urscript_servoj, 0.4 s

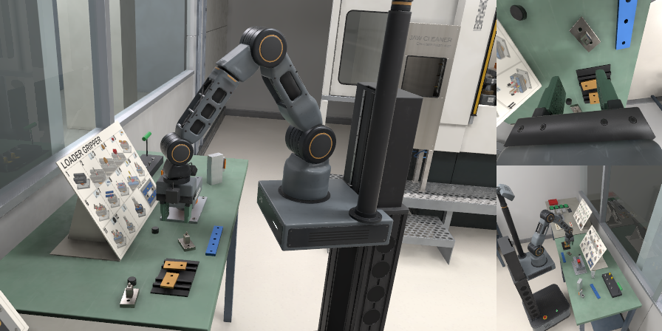R joints -13 27 118 -1 35 121, 448 86 974, 0 -1 -100, -95 30 0, 50. Torso joints 591. Base. Camera 512 1152 1516, -22 -91 -34, -98 21 6
servoj([-0.2229, 0.4767, 2.0532, -0.0199, 0.6190, 2.1172])
rq_move(120)
set_torso([0.591])
set_base([0.000, 0.000, 0.0000])

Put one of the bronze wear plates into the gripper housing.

servoj([-0.4462, 0.6418, 1.8433, -0.0052, 0.6597, 2.3397])
set_base([0.000, 0.000, 0.0001])
